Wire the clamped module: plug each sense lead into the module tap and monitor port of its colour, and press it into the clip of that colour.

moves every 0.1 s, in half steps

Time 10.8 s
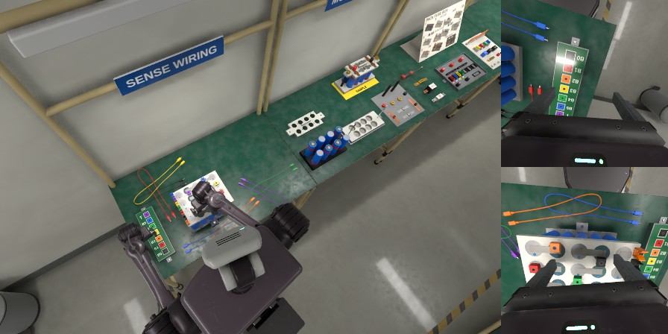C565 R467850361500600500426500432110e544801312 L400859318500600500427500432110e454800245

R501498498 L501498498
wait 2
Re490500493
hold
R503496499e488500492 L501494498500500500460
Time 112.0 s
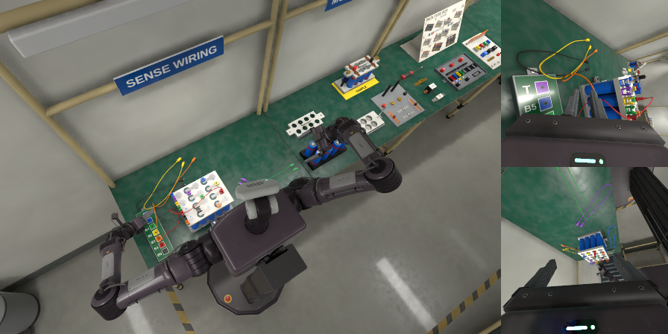C565 R576802418435574485522500403110e619714351 L401864359546549574561422514021e404778257

L496488569470460450500
L496488569468462451500
L496490569466462449500e492530538
L495490566464460453500
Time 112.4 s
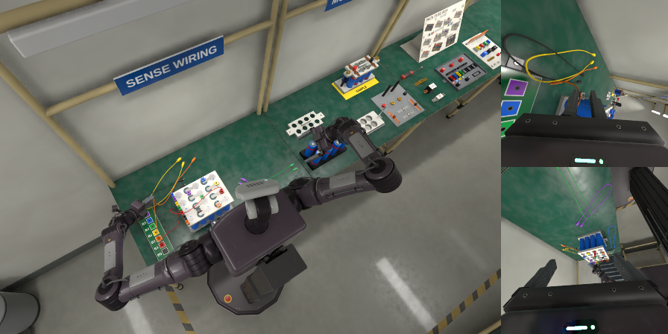C565 R576802418435574485522500403110e619714350 L400862375543550575520414547021e402785264

L495490566463460454500
L496492564462460456500
L496492564459458460500
L495492563458458461500
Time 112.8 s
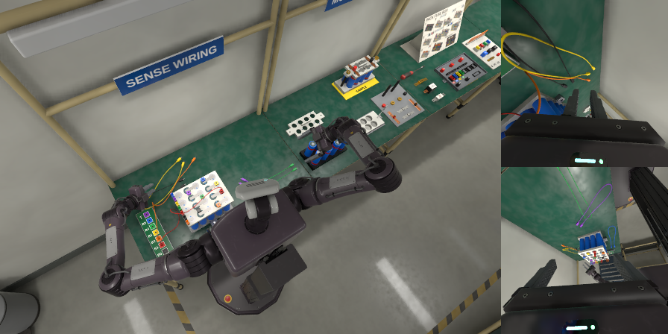C565 R576802418435574485522500403110e619714350 L399861388539557572480428567021e401791274

L496492562458458461500
L497492560456454465500
L496494557455454471500
L495494552459456476500
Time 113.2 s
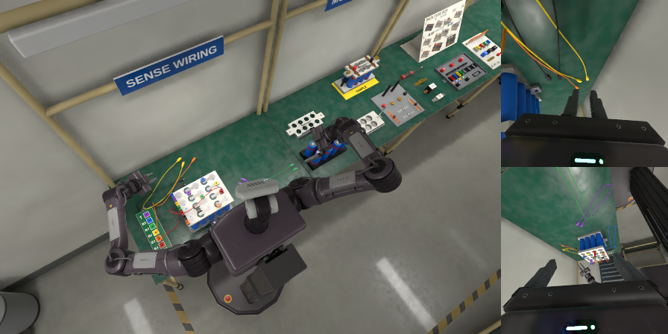C565 R576802419435574485522500403110e619714350 L398859403533571562437467571021e401795291

L497494546462460478500
L498494537469466482500
L499494531474474485500
L499496521480480490500
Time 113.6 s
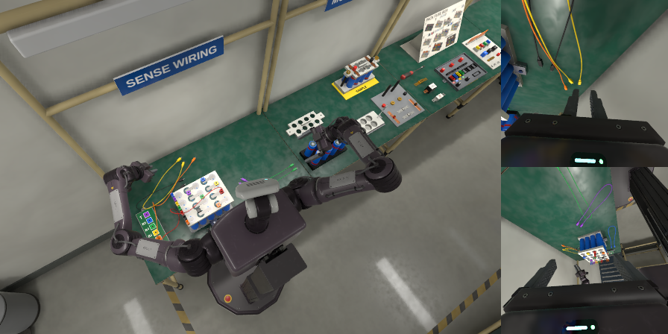C565 R577802419435574485522500403110e619714350 L397858412529581551418494556021e402794308

L499496513488486492500
hold
L501498498498498499500
hold
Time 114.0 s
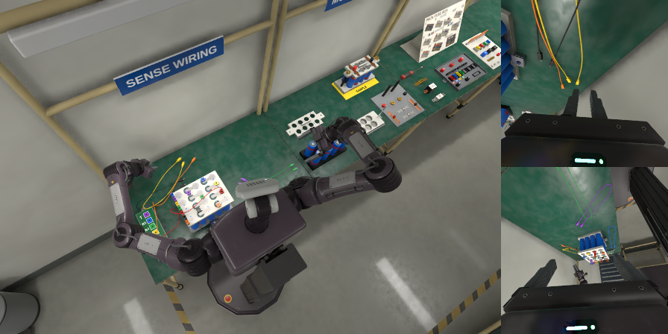C565 R577803419434574485522500403110e619714350 L397858414529583548414500551021e403793312

hold
hold
hold
L499500497
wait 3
B500497500
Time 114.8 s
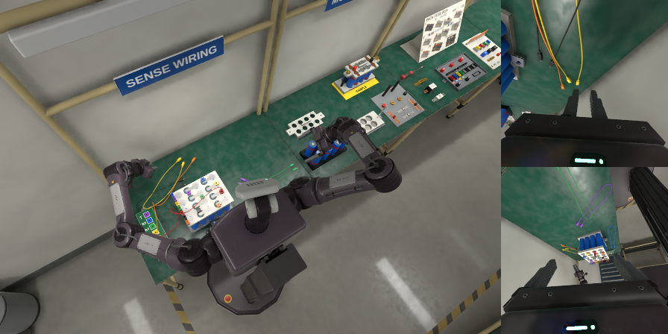C565 R577802419435574485522500403110e619714350 L397858414529583548414500551021e403793312

B500489500
B500477500
B500465501
L511496502 B500455501
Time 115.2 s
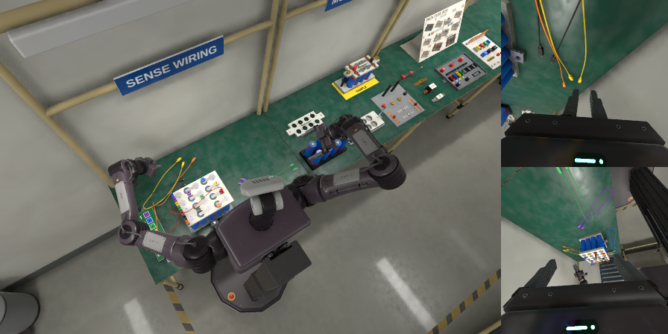C565 R583802423435574485522500403110e626714355 L403859418529583548414501551021e411793317

B500448500
B500444500
B500444501
B499446501
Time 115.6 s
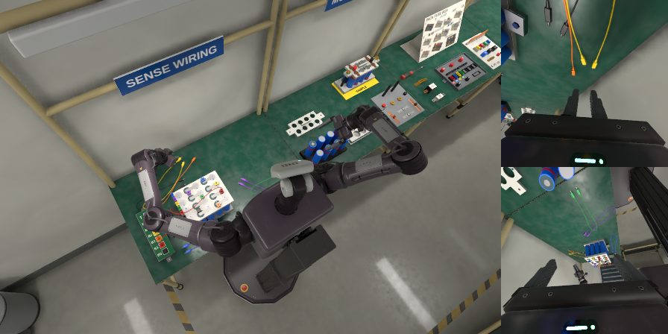C565 R604803437434574485523500403110e646714368 L424858432528583548414500551021e431793330

B499451501
B500459501
B500469500
B500481500
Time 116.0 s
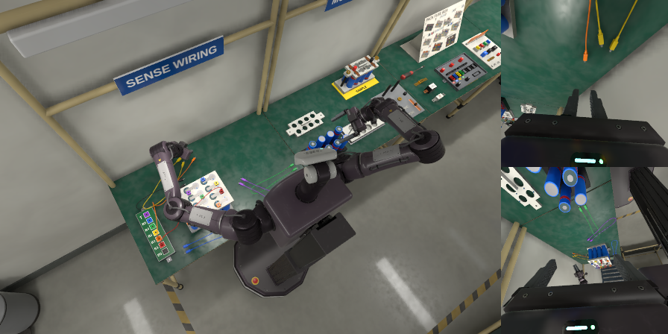C565 R620803447434574485523500403110e662714378 L440858442528583548414500551021e447793339

B500492500
hold
hold
hold
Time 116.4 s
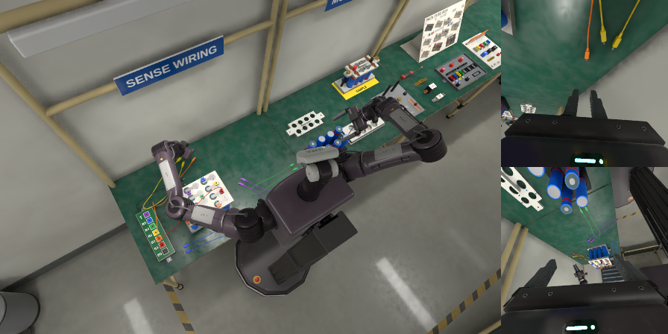C565 R621802447435574485523500403110e663714379 L441858442528583548414500551021e448793340

hold
hold
hold
hold
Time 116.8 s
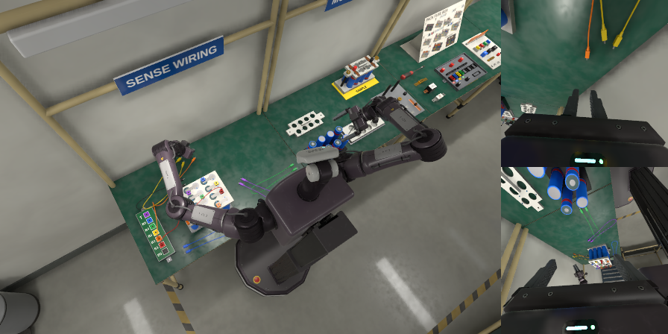C565 R621803448434574485523500403110e663714380 L442858443528583548414500551021e448793341

hold
L499492497
hold
L501530498
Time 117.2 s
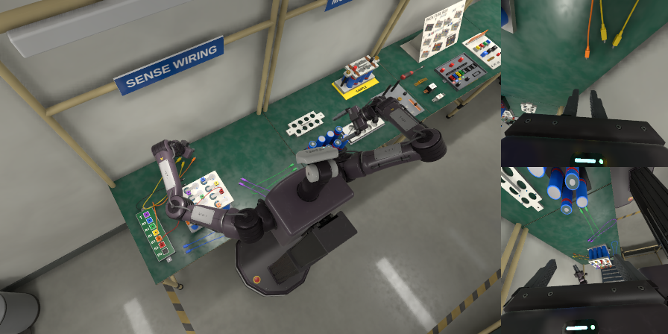C565 R621802448435574485523500403110e663714380 L441857443528583548414500551021e448793341

L501576498
L501592498
L498582499
L499560497
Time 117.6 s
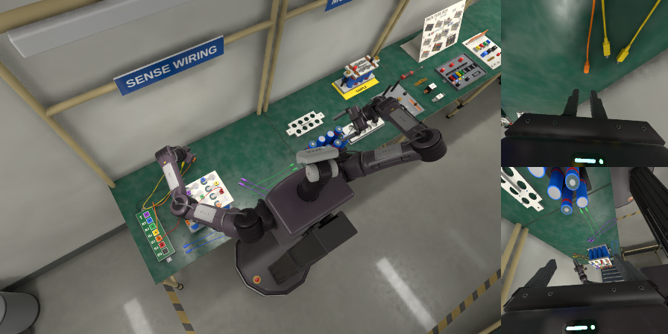C565 R621802448435574485523500403110e663714380 L441875443529583548414501551021e452798344

L500540496
L501520498
L501504498502500501500
hold
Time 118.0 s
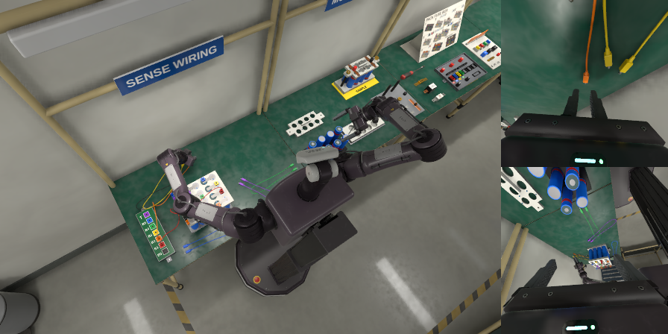C565 R621802448435574485523500403110e663714379 L441881443528583548414500551021e454800346

L499498497
L499500497
L499514497
L499528497
